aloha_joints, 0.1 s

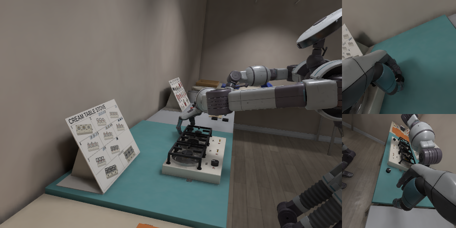R joints 100 94 -80 117 118 -59 -58, 512 -441 143, 0 -1 -100, 34 94 -1, 41, tips 21 27 153, 30 89 155, 6 89 154. L joints 105 -3 -96 78 44 -97 112, 743 -235 22, 0 1 -100, -87 -50 0, 25, tips 22 -37 152, 30 -82 154, 6 -82 154. Torso joints 424. Base. Camera 480 1355 532, 22 -95 -24, -97 -24 8
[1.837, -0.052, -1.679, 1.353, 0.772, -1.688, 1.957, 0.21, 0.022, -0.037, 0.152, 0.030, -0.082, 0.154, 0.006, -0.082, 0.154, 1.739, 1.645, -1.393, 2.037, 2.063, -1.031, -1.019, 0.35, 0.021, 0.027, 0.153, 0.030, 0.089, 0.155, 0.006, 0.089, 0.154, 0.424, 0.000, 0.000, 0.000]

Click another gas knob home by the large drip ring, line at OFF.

[1.838, -0.052, -1.678, 1.353, 0.773, -1.689, 1.957, 0.08, 0.025, -0.065, 0.142, 0.029, -0.061, 0.147, 0.006, -0.070, 0.150, 1.739, 1.645, -1.393, 2.036, 2.063, -1.031, -1.019, 0.35, 0.021, 0.028, 0.153, 0.029, 0.090, 0.154, 0.006, 0.089, 0.154, 0.424, 0.000, 0.000, 0.000]
